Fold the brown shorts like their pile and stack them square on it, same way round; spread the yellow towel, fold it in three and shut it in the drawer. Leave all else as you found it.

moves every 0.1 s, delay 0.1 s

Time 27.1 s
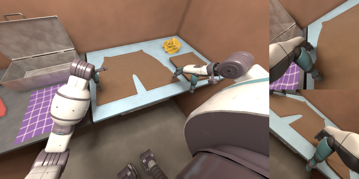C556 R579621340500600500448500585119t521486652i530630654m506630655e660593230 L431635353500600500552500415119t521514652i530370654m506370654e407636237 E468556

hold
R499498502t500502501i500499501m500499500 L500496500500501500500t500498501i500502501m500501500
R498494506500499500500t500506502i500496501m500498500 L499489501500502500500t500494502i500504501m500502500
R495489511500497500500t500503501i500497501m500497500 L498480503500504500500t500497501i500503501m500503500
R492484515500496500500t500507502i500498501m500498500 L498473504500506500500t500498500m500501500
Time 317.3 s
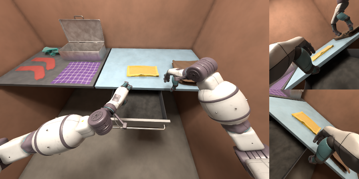C549 R561619360499600505480495598066t521516653i530601655m506603654e628625255 L489622342522574563472567431064t521484654i530400655m506400655e359616256 E503549

R498500512500493500500t500504500i500497500m500498500 L500495537488509503500e493466534
R498499512500492500500t500501500i500499500 L500496537489509504500e495466532
R498500513500490500500t500502499i500498500m500499500 L500497536491510505500e497467529
R497500514501487500500t500498500i500501500m500498500 L500498535494512506500e497468526
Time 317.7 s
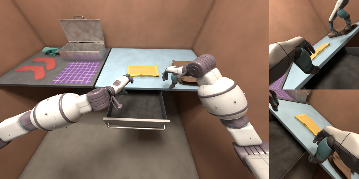C549 R560619365499600505469495595063t522518653i530600655m506602654e628623259 L490620357525584547459554426064t521484654i530400655m506400655e356602271 E503549

R496500516501485499500 L501499534496514506500e498468525
R496501518500484499500 L501501534496514506500
R495499521500485500500 L501500535496514506500
R495500523500485500500 L502500535496514506500
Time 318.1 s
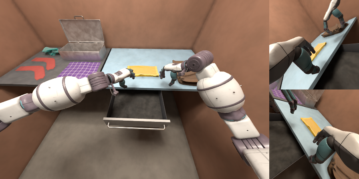C549 R559619372499600505449496586064t521516653i530600655m506600654e628620264 L491620370525589537440545433064t521484654i530400655m506400655e356589282 E503549

R494501524501484499500 L502500534496514507500
R494500526501484499500 L502500533496514507500
R493500527500485499500 L503500533496514506500
R493500528500485499500 L503500533496513506500
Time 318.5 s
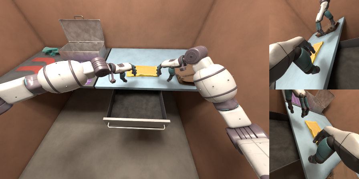C549 R556619382499600505431496572064t521516653i530600655m506600654e624616274 L492620383523593528424535445064t521484654i530400655m506400655e360575294 E503549

R492501528501485499500 L504500532496513507500
R492501529501485499500 L504500531496514507500
R493501529500485499500 L505500530496514507500e529492527
R492501530500484499500 L505501530496514506500e531495526
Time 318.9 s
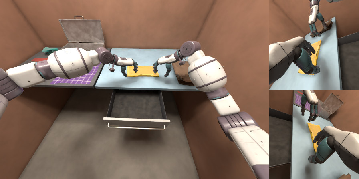C549 R553620394500600505417497555064t521516653i530600655m506600654e618612285 L493621396518597518412524460064t521484654i530400655m506400655e369566306 E503549

R491501530501484499500 L505501530497514506500
R492502529501485499500 L505501529497514507500
R492502528501485499500 L506501528497513507500
R492502527501485499500 L506500529497513507500
